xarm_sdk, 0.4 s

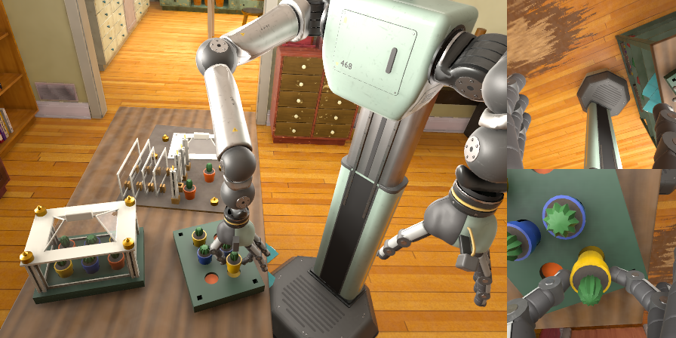R 533 -4 81, 1 1 -100, -77 64 0, 35, tips 0 -28 145, 23 87 141, 0 25 147, -23 78 145. L 448 384 377, -1 0 -100, 40 -92 0, 126, tips 0 76 145, 23 -74 147, 0 -74 147, -23 -74 147. Base. Camera 931 440 847, -56 -56 -61, -74 67 6
right.set_servo_cartesian([533.2, -4.4, 80.6, 180.0, 0.6, -129.7])
right.set_gripper_position(239)
right.move_thumb(0.0, -28.4, 144.6)
right.move_index(23.0, 87.4, 141.0)
right.move_middle(0.0, 24.8, 146.5)
right.move_ring(-23.0, 77.9, 145.3)
left.set_servo_cartesian([448.4, 383.5, 377.1, -179.8, 0.3, 23.8])
left.set_gripper_position(850)
left.move_thumb(0.0, 75.7, 144.9)
left.move_index(23.0, -74.1, 146.5)
left.move_middle(0.0, -74.1, 146.5)
left.move_ring(-23.0, -74.1, 146.5)
base.move(0.0, 0.0, 0.0)

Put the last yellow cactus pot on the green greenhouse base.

right.set_servo_cartesian([533.5, -2.1, 69.3, 179.6, 0.1, -129.7])
right.set_gripper_position(140)
right.move_thumb(0.0, -18.6, 142.0)
right.move_middle(0.0, 9.7, 141.8)
right.move_ring(-23.0, 77.8, 145.4)
left.set_servo_cartesian([448.3, 383.5, 377.1, -179.8, 0.3, 23.8])
base.move(0.0, -0.1, 0.0)
